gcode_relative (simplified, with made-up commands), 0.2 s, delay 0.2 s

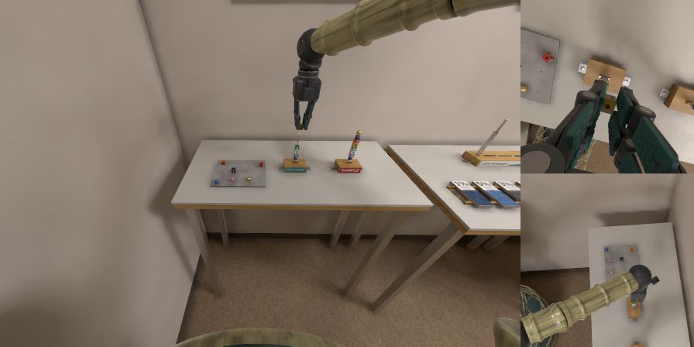R 808 -129 202, 0 0 -100, 2 -100 0, 15. Camera 136 2 497, 78 2 -62, 3 -100 0

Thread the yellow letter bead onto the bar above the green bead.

G91 G1 X-3.1 Y2.5 Z-3.0 A0.0 B0.0 C0.0 S9.6
